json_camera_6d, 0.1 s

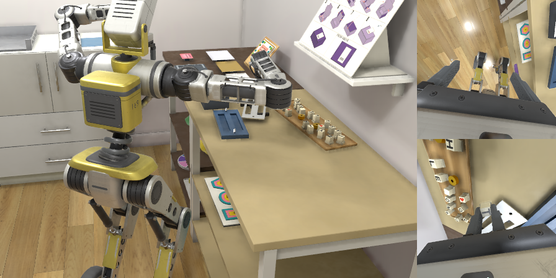R 244 -143 1893, 26 70 67, -74 59 -33, 19. L -279 -309 1942, -1 90 44, 93 17 -32, 110. Base. Camera 792, 1 -90 -44
{"right": {"position": [0.244, -0.143, 1.893], "rotation": [0.625, 0.408, -0.665, -0.736, 0.591, -0.330], "gripper": 0.019}, "left": {"position": [-0.279, -0.309, 1.942], "rotation": [0.362, -0.408, 0.838, 0.932, 0.168, -0.321], "gripper": 0.110}, "base": [0.000, 0.000, 0.000]}

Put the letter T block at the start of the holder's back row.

{"right": {"position": [0.212, -0.149, 1.901], "rotation": [0.694, 0.346, -0.631, -0.698, 0.537, -0.473], "gripper": 0.010}, "left": {"position": [-0.279, -0.309, 1.942], "rotation": [0.362, -0.408, 0.838, 0.932, 0.167, -0.321], "gripper": 0.110}, "base": [0.000, 0.000, 0.000]}
